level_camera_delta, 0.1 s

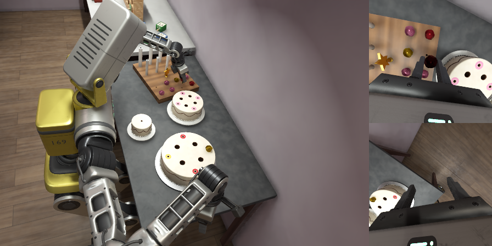R 182 793 330, 13 99 -5, -36 0 -93, 80. L 125 946 1167, 30 94 16, 47 0 -88, 29. Base. Camera 1062, 11 74 66, 99 -14 0

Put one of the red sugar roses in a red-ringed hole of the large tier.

R500500500 L490478458500503500498 B500500500
